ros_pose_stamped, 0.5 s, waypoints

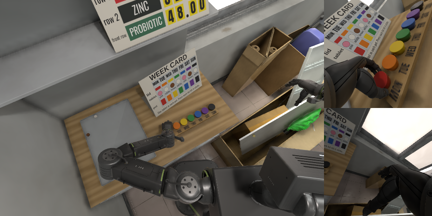R 419 -314 372, 0 0 -100, 100 0 0, 81, tips 13 -10 103, 18 89 104, 3 90 105, -11 90 102, -24 88 86. L 377 244 51, 0 0 -100, -100 6 0, 44, tips 12 -9 105, 21 -65 105, 5 -66 105, -9 -36 47, -18 -35 43. Base. Camera 122 282 1009, 39 0 -92, -6 -100 -3
right_pose: {position: {x: 0.4194, y: -0.3141, z: 0.3716}, orientation: {x: -0.708, y: -0.707, z: 0.001, w: 0.001}}
right_gripper: {position: 0.0806}
right_thumb: {thumb_x: 0.0126, thumb_y: -0.0104, thumb_z: 0.1033}
right_index: {index_x: 0.0177, index_y: 0.0890, index_z: 0.1043}
right_middle: {middle_x: 0.0033, middle_y: 0.0896, middle_z: 0.1053}
right_ring: {ring_x: -0.0105, ring_y: 0.0899, ring_z: 0.1022}
right_little: {little_x: -0.0237, little_y: 0.0879, little_z: 0.0858}
left_pose: {position: {x: 0.3774, y: 0.2444, z: 0.0512}, orientation: {x: 0.686, y: -0.728, z: 0.001, w: 0.001}}
left_gripper: {position: 0.0436}
left_thumb: {thumb_x: 0.0124, thumb_y: -0.0091, thumb_z: 0.1047}
left_index: {index_x: 0.0208, index_y: -0.0648, index_z: 0.1052}
left_middle: {middle_x: 0.0053, middle_y: -0.0658, middle_z: 0.1046}
left_ring: {ring_x: -0.0087, ring_y: -0.0360, ring_z: 0.0470}
left_little: {little_x: -0.0183, little_y: -0.0350, little_z: 0.0428}
base: {forward: 0.0000, left: 0.0000, turn_left: 0.000}

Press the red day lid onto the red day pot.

right_pose: {position: {x: 0.4192, y: -0.3140, z: 0.3716}, orientation: {x: -0.708, y: -0.707, z: 0.001, w: 0.001}}
right_thumb: {thumb_x: 0.0125, thumb_y: -0.0103, thumb_z: 0.1033}
right_index: {index_x: 0.0178, index_y: 0.0890, index_z: 0.1043}
left_pose: {position: {x: 0.3882, y: 0.2368, z: 0.1013}, orientation: {x: 0.686, y: -0.728, z: 0.000, w: 0.001}}
left_gripper: {position: 0.0714}
left_thumb: {thumb_x: 0.0124, thumb_y: 0.0034, thumb_z: 0.1043}
left_index: {index_x: 0.0199, index_y: -0.0809, index_z: 0.1053}
left_middle: {middle_x: 0.0053, middle_y: -0.0815, middle_z: 0.1052}
left_ring: {ring_x: -0.0087, ring_y: -0.0344, ring_z: 0.0534}
left_little: {little_x: -0.0183, little_y: -0.0327, little_z: 0.0483}
base: {forward: 0.0001, left: -0.0002, turn_left: 0.000}
